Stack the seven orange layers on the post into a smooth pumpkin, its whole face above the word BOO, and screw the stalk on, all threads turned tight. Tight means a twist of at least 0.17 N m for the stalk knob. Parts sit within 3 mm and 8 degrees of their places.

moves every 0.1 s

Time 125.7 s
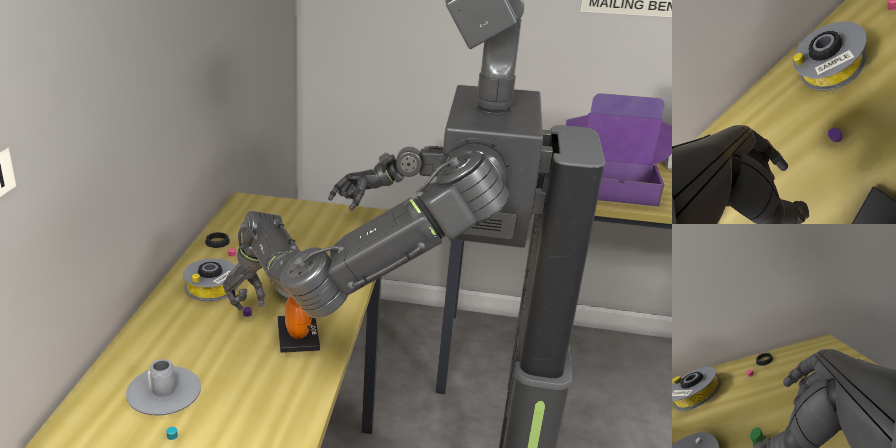C527 R509709686444564448432500573043t513501604i513577606m505536562r491534555l482533550e623676678 L457728595530595495594469484024t513486605i513435605m505463563r492466556l482468550e496669524

B502489462
B502485448
B502483437
L501499501 B502481429
B502479424
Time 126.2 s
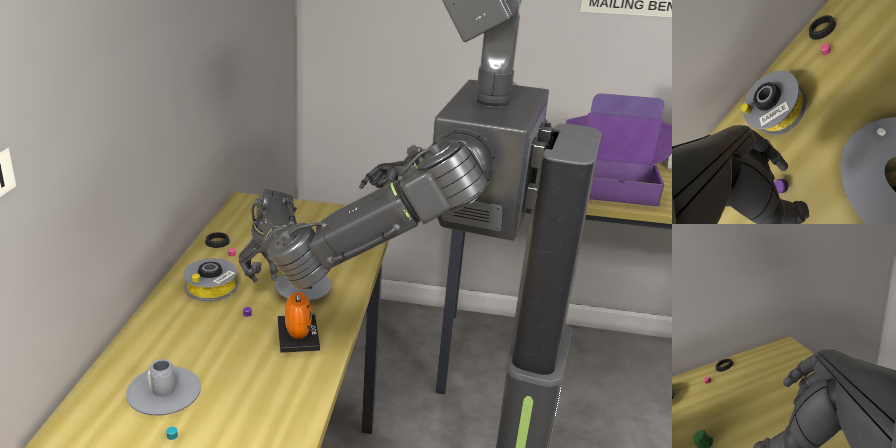C527 R531709707435564459446500584043t513501604i513577606m505536562r491534555l482533550e643676677 L464729628529595489589469467024t513486605i513435605m505463563r492466556l482468550e488669550

B502479423
B502480426
B502481431
B501483440
B501487452
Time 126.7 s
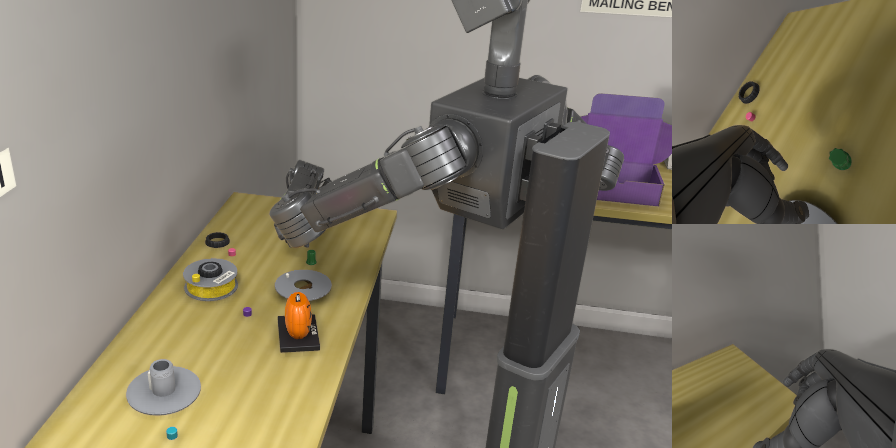C527 R568709727427564477470500595043t513501604i513577606m505536562r491534555l482533550e668676670 L482728667525595482578469446024t513486605i513435605m505463563r492466556l482468550e486669586

B501491467
B501496483
hold
hold
hold
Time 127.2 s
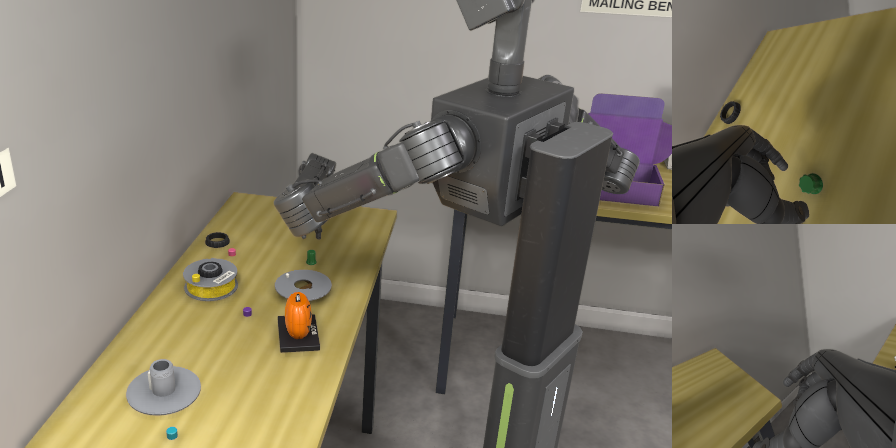C527 R577708730426564481476500597043t513501604i513577606m505536562r491534555l482533550e673676667 L488728676524595480574469441024t513486605i513435605m505463563r492466556l482468550e487669595

hold
hold
hold
hold
hold
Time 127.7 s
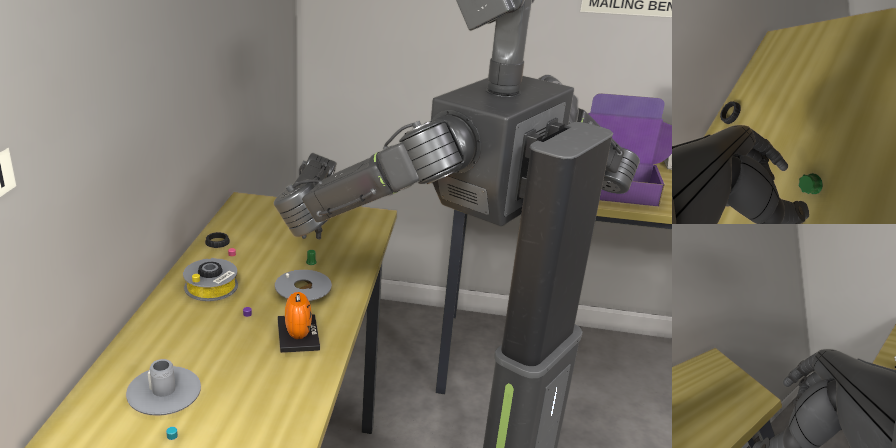C527 R577709730426564481476500597043t513501604i513577606m505536562r491534555l482533550e673676668 L488728676524595480574469441024t513486605i513435605m505463563r492466556l482468550e487669595

L500510498e500499502
L501520499e501499504
L501530499e504502505
L501533499501501500500
L501531499
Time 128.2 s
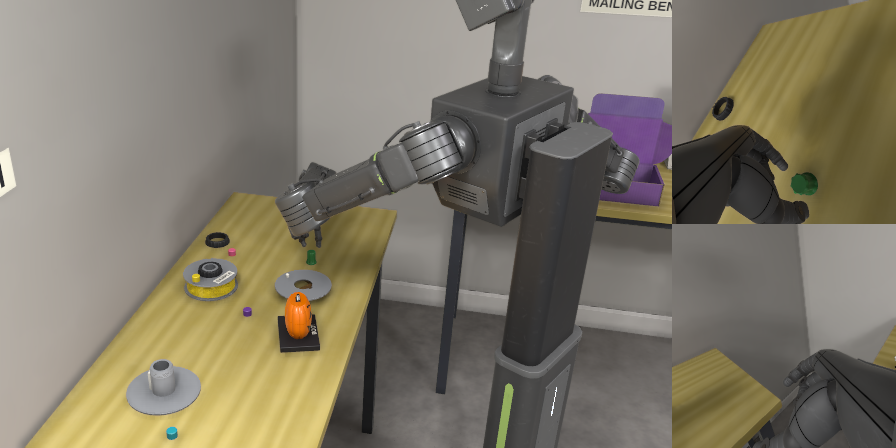C527 R577709730426564481476500597043t513501604i513577606m505536562r491534555l482533550e673676668 L488736676524595480574469441024t513486605i513435605m505463563r492466556l482468550e488670596

L501525499
L500516499
hold
L500503498
hold
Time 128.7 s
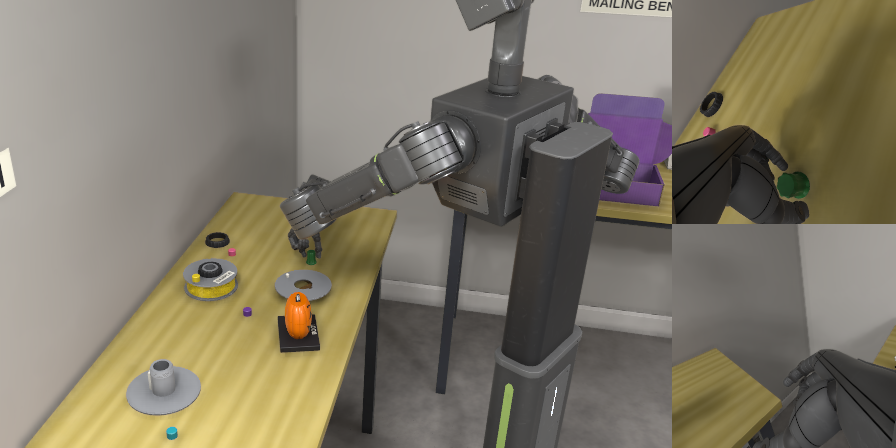C527 R577709730426564481476500597043t513501604i513577606m505536562r491534555l482533550e673676668 L488743676524595481574469440024t513486605i513435605m505463563r492466556l482468550e490672597

hold
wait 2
Rt500499500i501502500m500500504r500500501
Rt500495500i502506500m499502517r500498510l501499503
Rt500491499i504509499m498519535r499511535l501501522
Rt500490499i504509499m498546538r497536545l498520539
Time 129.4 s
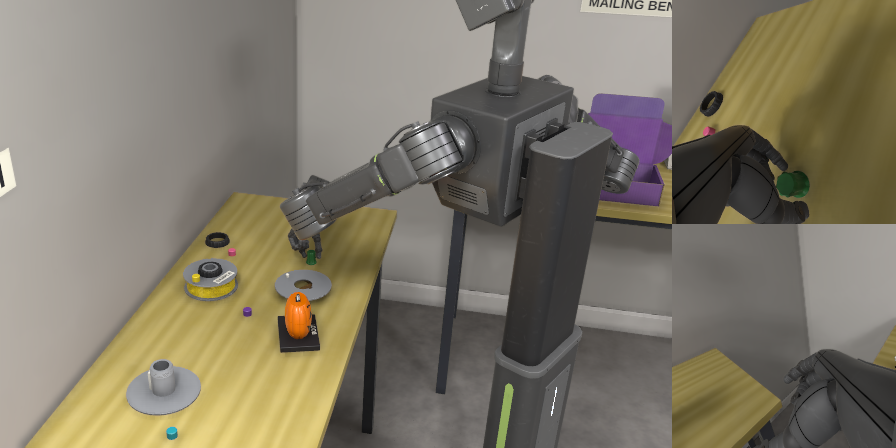C527 R577709730426564481476500597052t513497604i515583605m504538580r491532568l483531556e673676668 L488743676524595481574469440024t513486605i513435605m505463563r492466556l482468550e490672597

Ri503506499m499546526r498556535l493549534
Rm500536508r499543515l492551516
Rm500517500r500524501l497533500
Rr500510498l500514495
R499499498l501506497 Lt500497500i500503500
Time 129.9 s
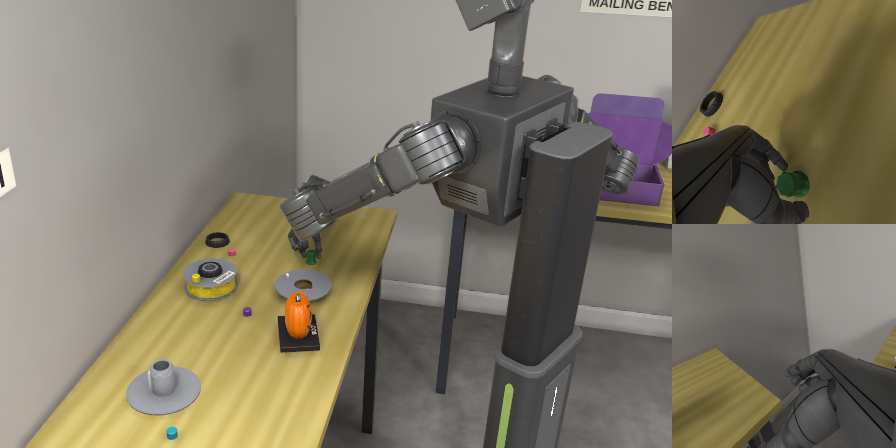C527 R577709730426564481475500597081t513490603i518589604m503589605r489586603l476583588e673676668 L488743676524595481574469440024t513486605i513435605m505463563r492466556l482468550e490672597

R493500493500497501500l500505497 Lt500491500i500508500
R485502486500494501500 Lt499488500i500512500
R471505475500489502500 Lt500495500i500506500
R459507466499485503500 L500498499t500494499i501507499m500500499r500500499l500500499
R448509458499481504500l500502499 L500491499t501489497i502511497m500500497r500500497l501500498
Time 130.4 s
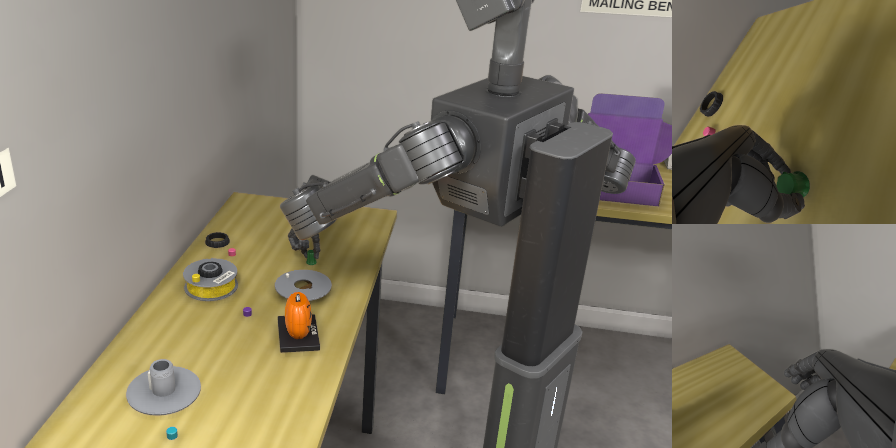C527 R570710724426563474467500594081t513490603i518589604m503590605r489590602l477586587e671677670 L489743676524595481574469440011t513477605i513444606m505463563r492466556l482468550e490672597

R442510453498479504500 L501481497500499500500t501485495i502514495
R438510449498478505500 L504467488501494501500m500500497l501500498e484486488
R437510448497477505500 L508456475503488503500t502486496i502514495m500500497r500500498l501500498e474474480
R437510447497477504500 L513448460504481506500r500500498e466462474
R436510447497477504500 L517446450505476507500m500500497r500500498l500500498e462442479
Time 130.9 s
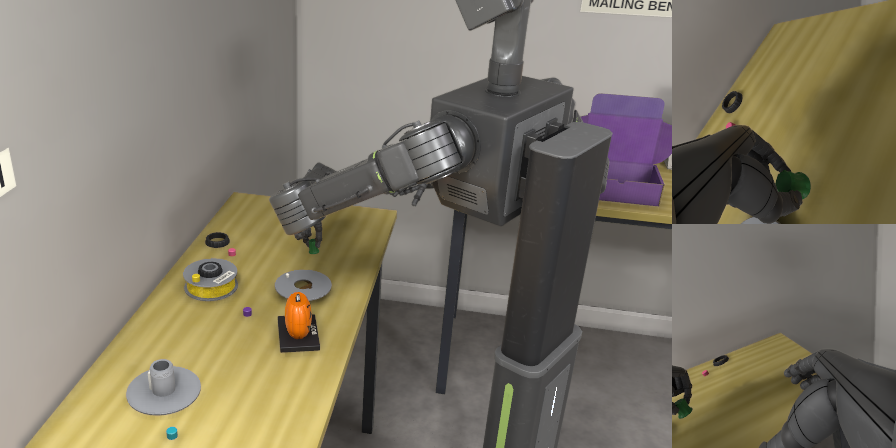C527 R547714705433557452442500581081t513490603i518589604m503590605r489590602l476588586e660683679 L490731671522596486580473447007t512474604i513446605m505463558r492466552l483467547e483666591

R436510448497477504500 L520447445504473508500r500500498l500500498e463418494
R435510448497476504500 L519451445503473508500e471401509
R435510449496476503500e436523511 L514461451501476507500m500500498r500500498l500499498e483408517
R436511449496477503500 L508471461500481505500e494425517
R438510450496478503500e451515501 L504482474499488503500e499453512
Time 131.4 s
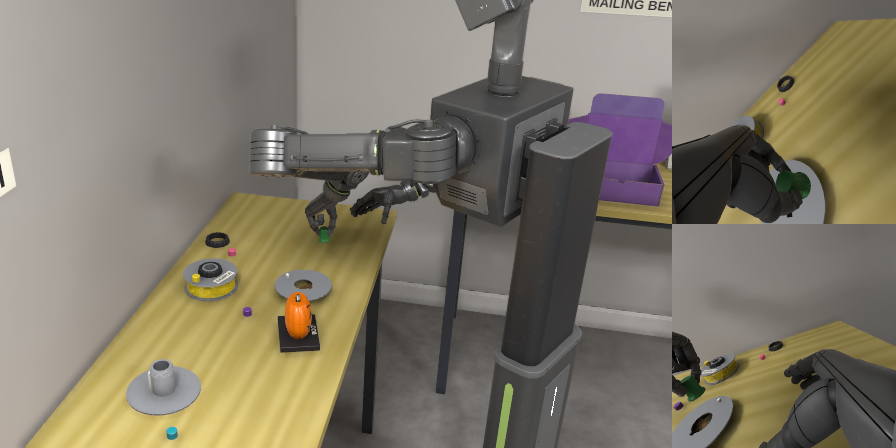C527 R523719684449551431420500560081t513490603i518589604m503590605r489590602l476588586e638692684 L497713653515599498595485474007t512474604i513446605m506463555r492467549l482467544e473635592

R441509452497479503500e432514499 Lm500499498r500499498l500499499
R451507460497482502500e440510497
R462505469498486501500
R477502481
Lr499499499l500499499
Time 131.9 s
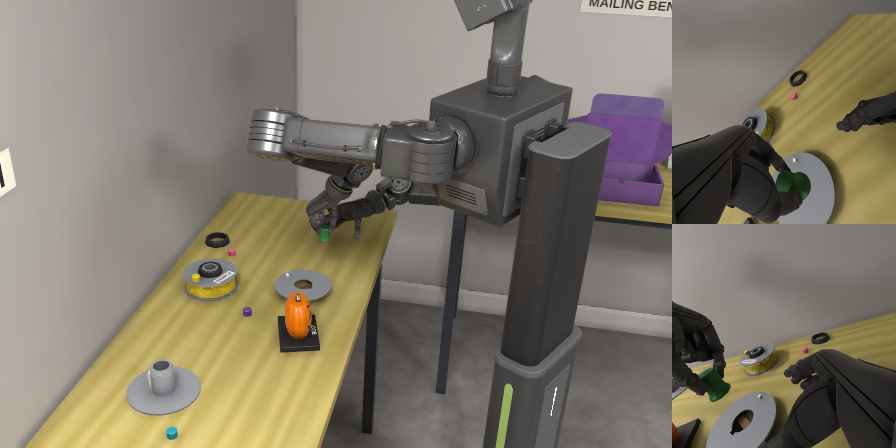C527 R506721668465547419408500540081t513490603i518589604m503590605r489590602l476588586e617696683 L497711650514599497597486479008t512474604i513446605m506462553r492466548l482466543e473629593

hold
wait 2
R500500499
hold
hold
L502499500
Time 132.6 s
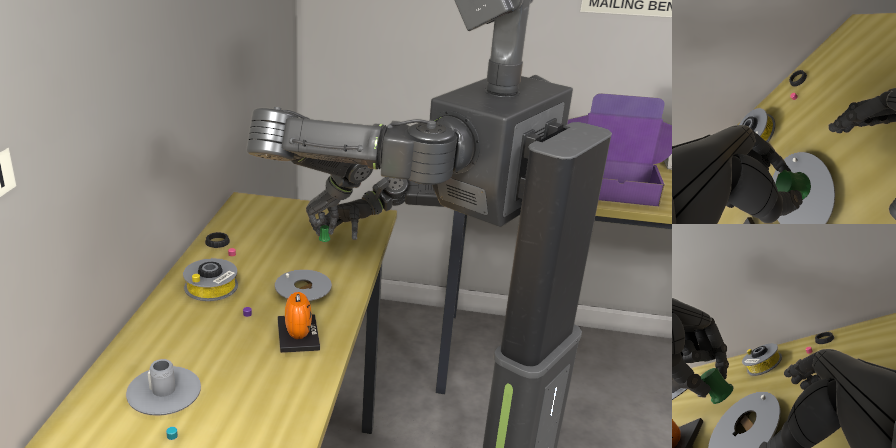C527 R505721667465547419408500539081t513490603i518589604m503590605r489590602l476588586e615696682 L497711650514599497597486479008t512474604i513446605m506462553r491465547l482465542e473629594

R502500500
Lt503487496r500499500
hold
hold
hold
